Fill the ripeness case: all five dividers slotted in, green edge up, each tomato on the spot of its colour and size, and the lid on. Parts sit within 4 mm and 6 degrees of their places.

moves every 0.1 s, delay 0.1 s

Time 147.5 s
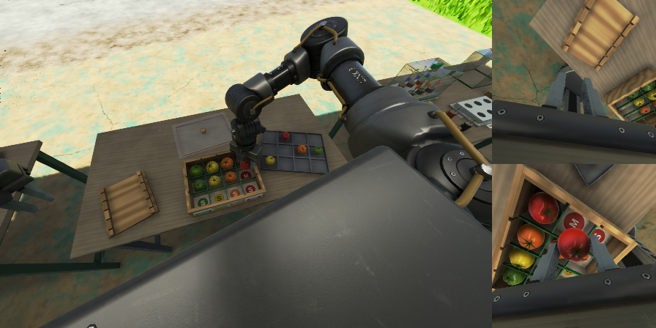C560 R500648334500600500587500451049e548552360 L370604281500600500564500577027e351517225 E472559

R500518499
R500528499
R500532500
R500533500
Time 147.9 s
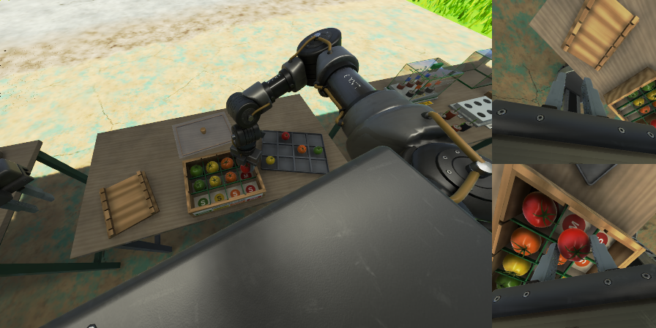C560 R500656334500600500587500451049e547557359 L370604281500600500564500577027e351517225 E472559

R500530500
R500524500
R501518500501500500504
R501509500
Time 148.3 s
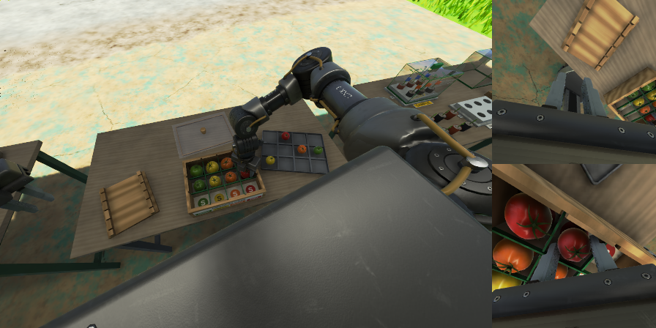C560 R500668334500600500587500451049e547567358 L370604281500600500564500577027e351517225 E472559

hold
R500500500
hold
hold
R500492500
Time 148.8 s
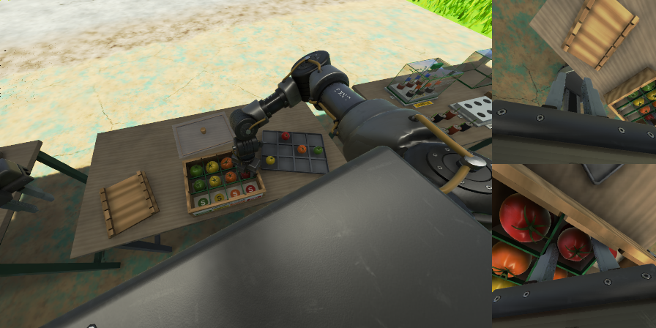C560 R500669334500600500587500451053e546569357 L370604281500600500564500577027e351517225 E472559

R500484500
R500473500e501478504
R502466500e503471505
R510460504
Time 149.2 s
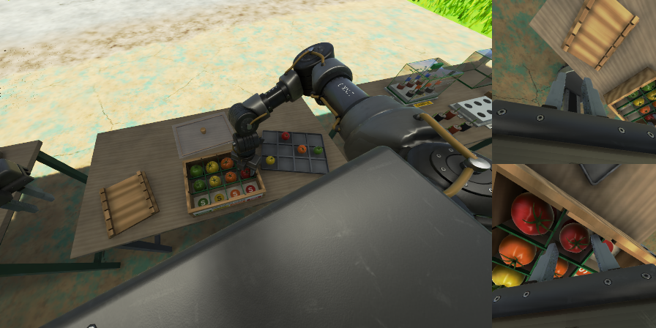C560 R500660334500600501587500451053e547561359 L370604281500600500564500577027e351517225 E472559

R521460508500500500508
R535470513
R546483517
R552494519
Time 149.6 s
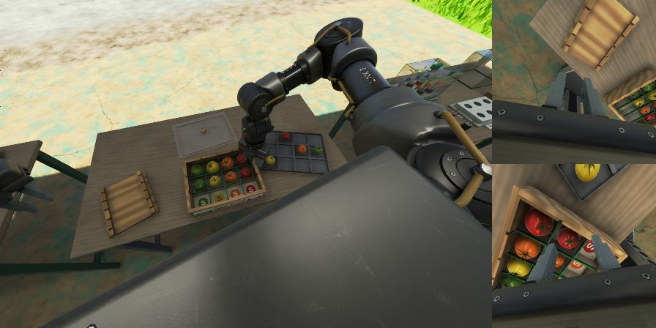C560 R510648338500600501587501451060e557553360 L370604281500600500564500577027e352517226 E472559

R553498520e562494491
R553500520e560494487
R553500519
R552501519
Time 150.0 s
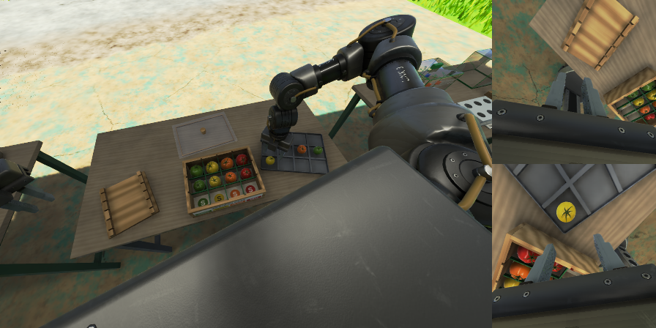C560 R531647346500600500587501451061e581550356 L370604281500600500564500577027e351517225 E472559

R553500520
R553500520
R553500519
R552500520e541498473
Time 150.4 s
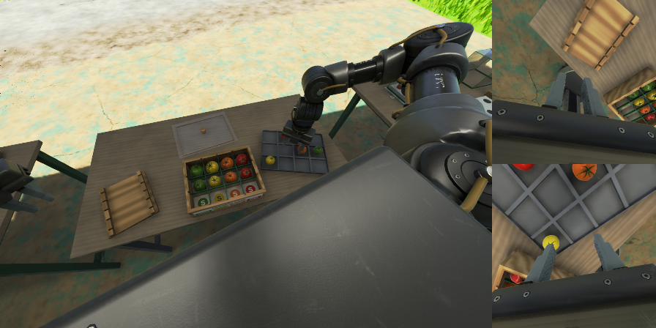C560 R552647353500600500587500451061e603550346 L370604281500600500564500577027e351517225 E472559

R552500520e536496473
R551500520
R551501519
R549503518
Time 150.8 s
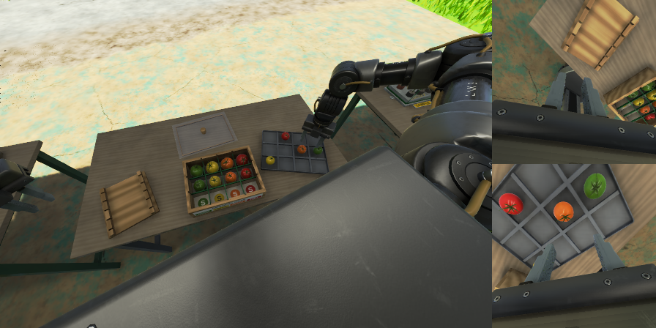C560 R573647361500600500587500451061e618549335 L370604281500600500564500577027e351517226 E472559

R546504517
R535504513
R522503509
R510502504
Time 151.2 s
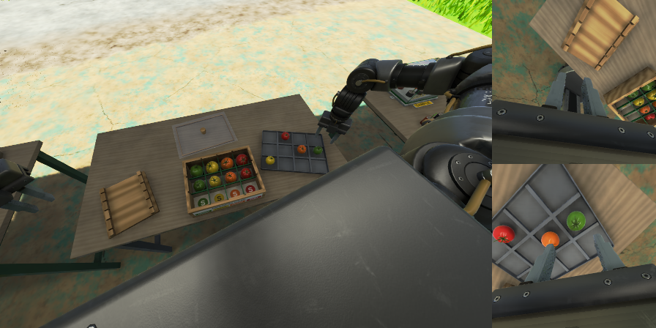C560 R590649367500600500587501451061e625551327 L369604281500600500564500577027e351517225 E472559

hold
hold
hold
hold
R500509500
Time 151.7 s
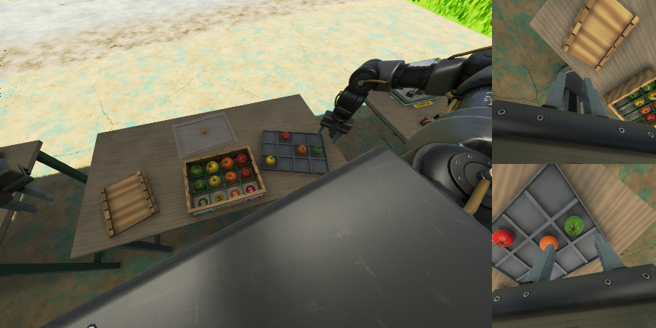C560 R592649368500600501587500451061e626551327 L370604281500600500564500577027e351517225 E472559

R500519500
R500528500499500500500
R500533500
R500535500
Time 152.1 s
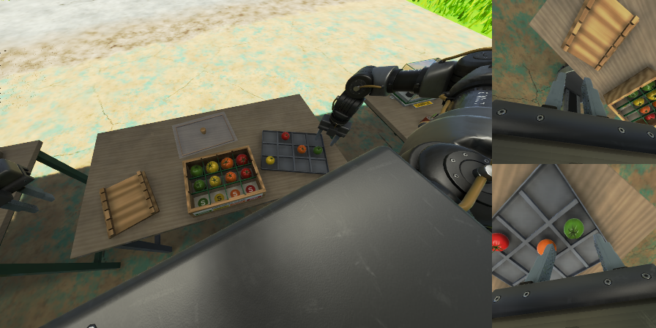C560 R592657368500600500587500451061e623554330 L370604281500600500564500577027e351517226 E472559

R500533499
R500528500
R500522500
R500512500
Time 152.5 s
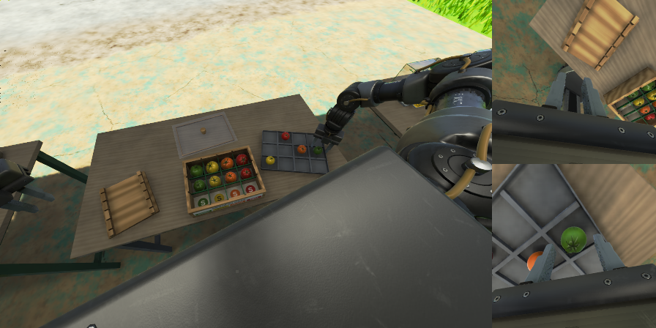C560 R592669367500600499587500451061e620557333 L370604281500600500564500577027e351517225 E472559

hold
R500500500
R500499500500500500479
hold
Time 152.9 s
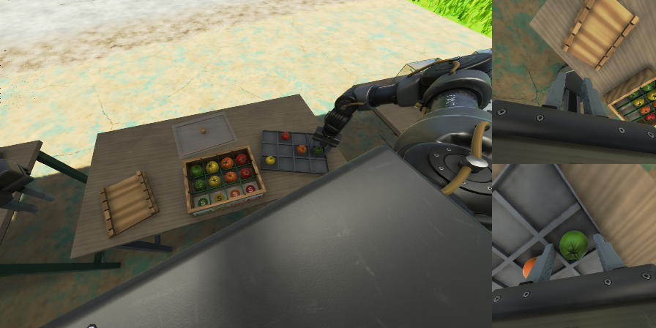C560 R592672367500600500587500451061e619559334 L370604281500600500564500577027e351517226 E472559

R500500500
hold
R500500500501500500494
hold
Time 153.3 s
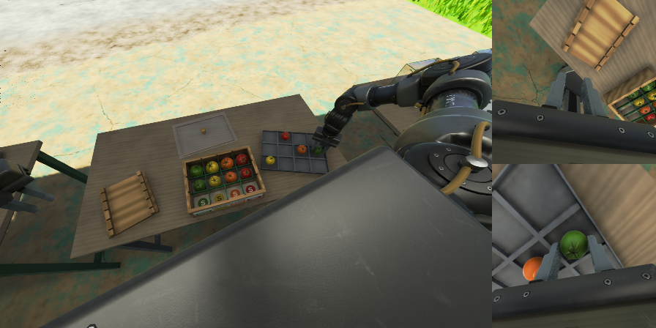C560 R592672367500600500587500451041e619559334 L370604281500600500564500577027e351517225 E472559

R500499499500500500500
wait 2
R500500500500500500508
hold
R500500500
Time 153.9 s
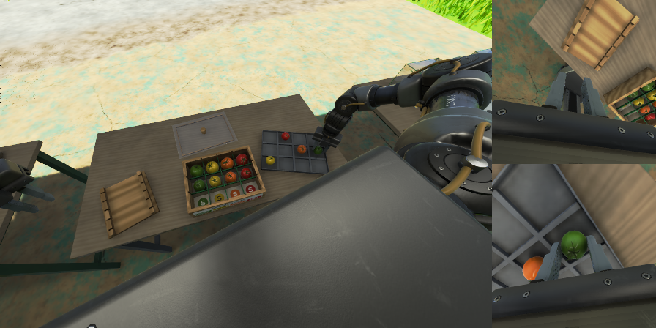C560 R592672367500600500587500451041e619559334 L370604281500600500564500577027e351517225 E472559

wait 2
R500494500
R500488500
R500479500
R499471499
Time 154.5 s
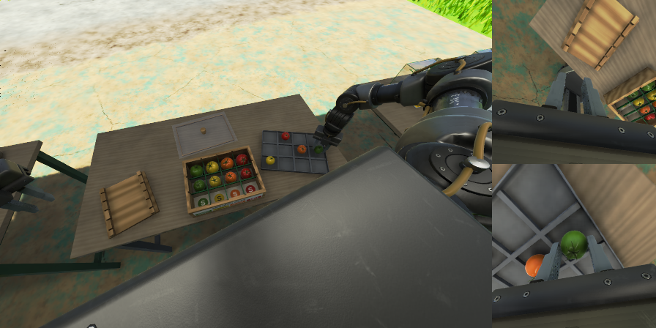C560 R592668367500600500587500451041e621557332 L370604281500600500564500577027e351517225 E472559

R495461497
R489455494
R476459488
R463468483
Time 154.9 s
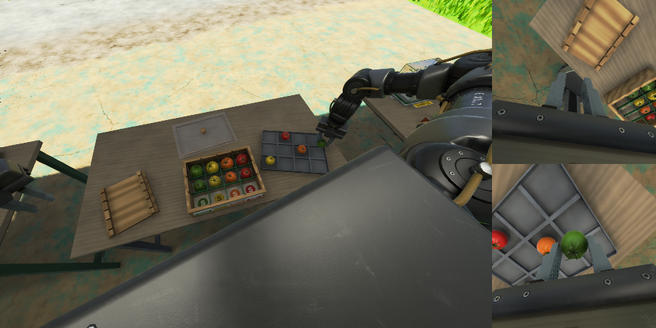C560 R587652365500600500587500451041e625552328 L370604281500600500564500577027e351517226 E472559

R453481478
R449492476
R448499475e473497526
R448500475
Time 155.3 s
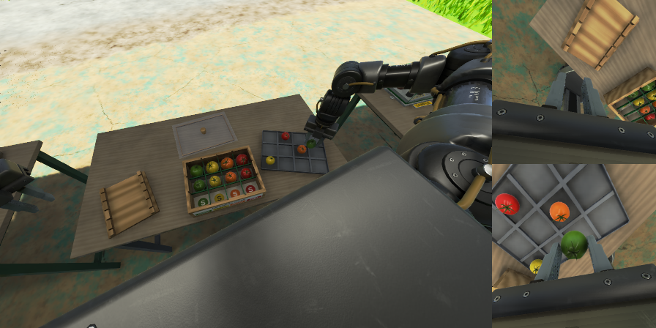C560 R570647357500600500587500451041e621551333 L370604281500600500564500577027e351517226 E472559

R449499475
R448500474
R449500475
R448500475e447501528
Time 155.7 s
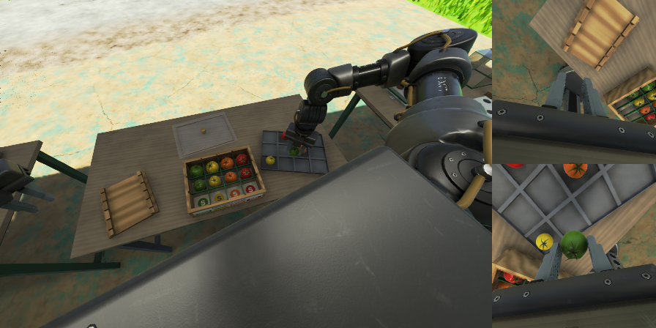C560 R546647346500600500587500451041e601552348 L370604281500600500564500577027e351517226 E472559

R448500475
R449500475
R449499475
R449499475e435502514
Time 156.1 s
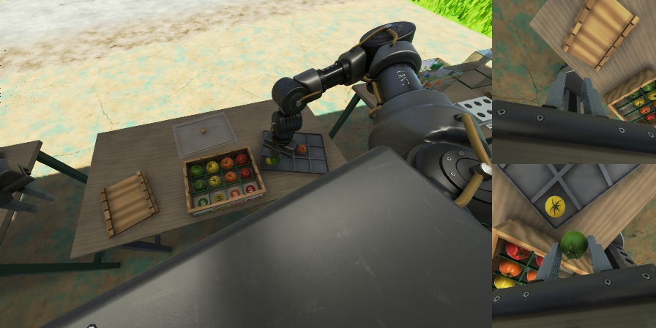C560 R528647338500600500587500451041e583553355 L370604281500600500564500577027e351517225 E472559

R448500475e428492510
R448500475e428491505
R449499476e433496499
R450499475e437501494
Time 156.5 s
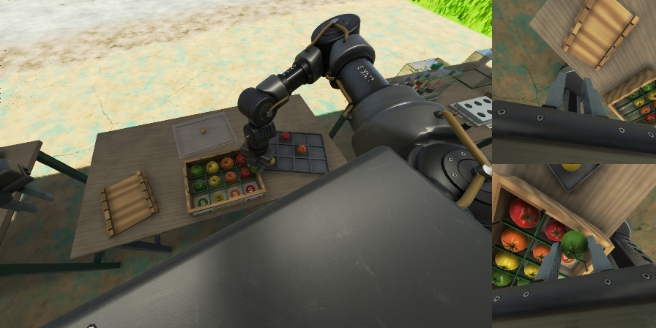C560 R507647328500600500587500451041e554551360 L370604281500600500564500577027e351517225 E472559

R449499475e439503490
R449501475e442504487
R449500475e444503483
R449500475e446500480
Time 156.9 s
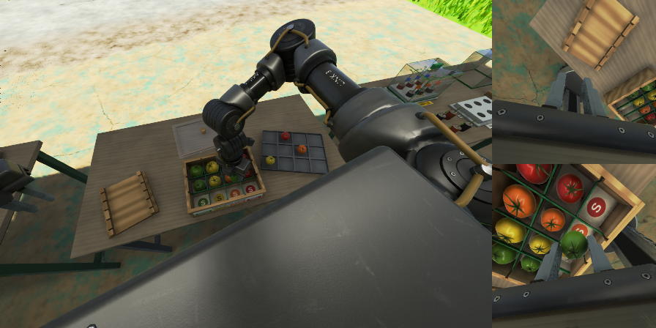C560 R484647317500600500587500451041e523552355 L370604281500600500564500577027e351517225 E472560

R449500475e444492475
R449501475e446491472
R452502477e453497472
R456504478
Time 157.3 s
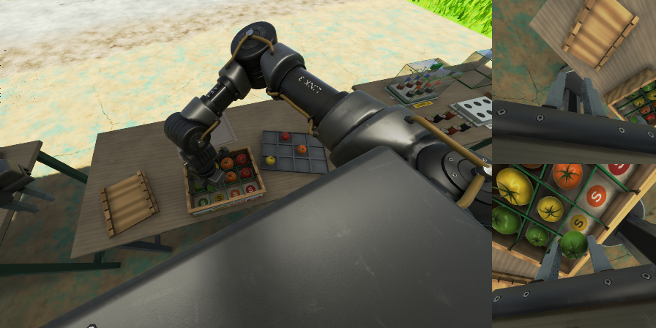C560 R466648308501600500587499451041e507551347 L370605281500600500564500577027e351517226 E472559

R466505484
R479505490
R490503495
hold
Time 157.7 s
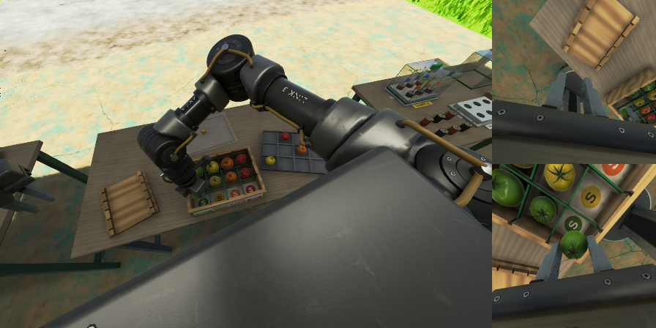C560 R453650302500600500587500451041e494553338 L370605281500600500564500577027e351517226 E472559

hold
hold
hold
R500508501
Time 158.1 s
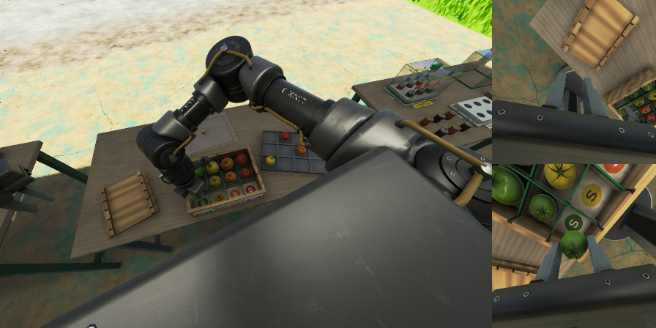C560 R453650302500600500587500451041e494553338 L370605281500600500564500577027e351517226 E472559

R500518501500501500500
R500528500
R501533500
R500534500
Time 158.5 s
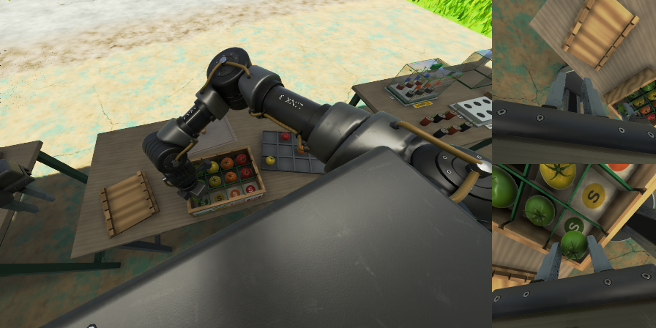C560 R453658303500600500587500450041e493558337 L370605281500600500564500577027e351517226 E472559

R500530500
R500524500
R501517500500500500510e499510497
R501509500500500500507e498503498
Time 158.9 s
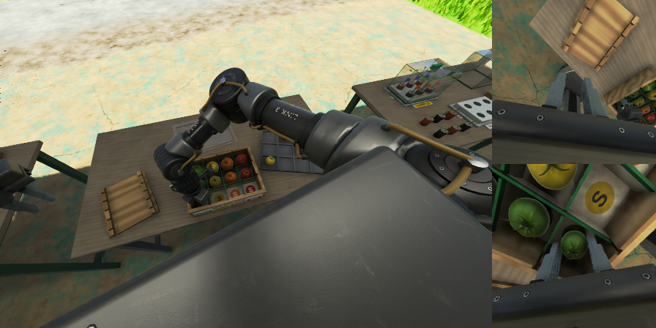C560 R453669303500600500587500451041e493568335 L370605281500600500564500577027e351517226 E472559

R500503500
hold
hold
hold
R500492500
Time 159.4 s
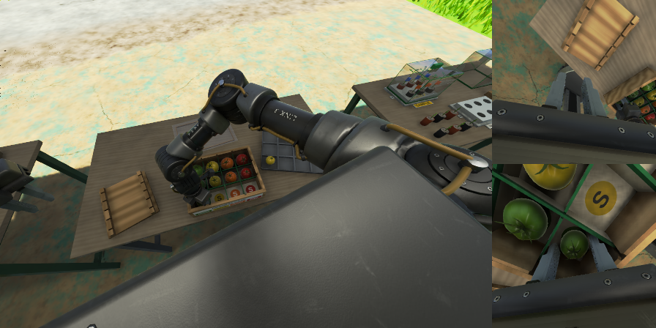C560 R453670303500600500587500451048e493568335 L370604281500600500564500577027e351517226 E472559

R500482500
R500470500
R502463501
R510458507
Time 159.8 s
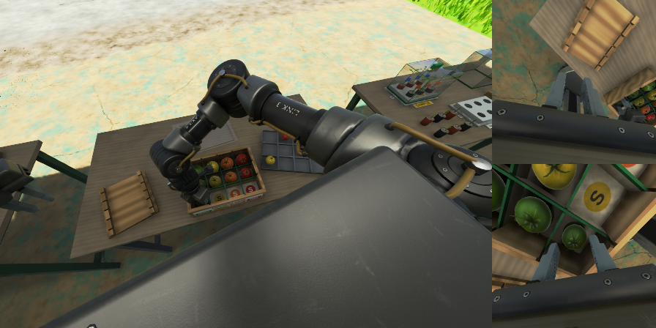C560 R453662302500600500587500450048e493563336 L370604281500600500564500577027e351517225 E472559

R521459513500500500512
R534470523
R544483529e541482529
R549494533e548489529
